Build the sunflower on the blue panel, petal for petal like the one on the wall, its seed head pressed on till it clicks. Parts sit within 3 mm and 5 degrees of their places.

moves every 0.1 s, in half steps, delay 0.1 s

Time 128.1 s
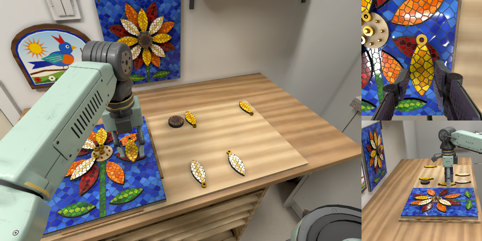C541 R464598332501600500595499530036e461554243

R416510462
R431518468
R458522481
R479522492
R494514497
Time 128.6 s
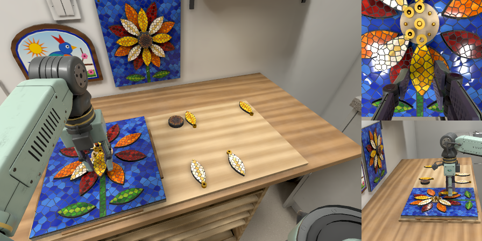C541 R449602325501600500595499530036e461556237

hold
R500500500
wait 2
R500504502498502500500
R500508502
R500510500498502500500
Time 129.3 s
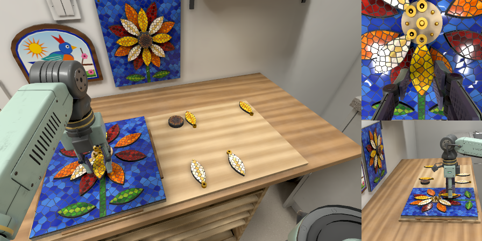C541 R449603325500600500596500530036e461556237

R500510500
R500510500
R500510500
R500508500
R500506500
